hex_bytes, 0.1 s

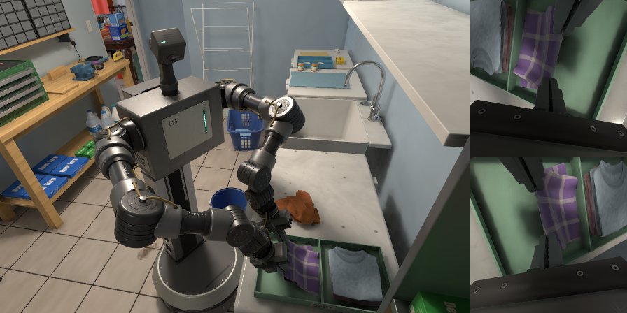R 118 802 504, 50 86 11, 86 -48 -17, 3. L 137 802 593, 41 86 -29, -86 47 18, 2. Base. Camera 1713, -3 58 81, 100 4 0

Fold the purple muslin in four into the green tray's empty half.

7FF7B580681C800807F5A8008498057DA8047F8FFF800800800
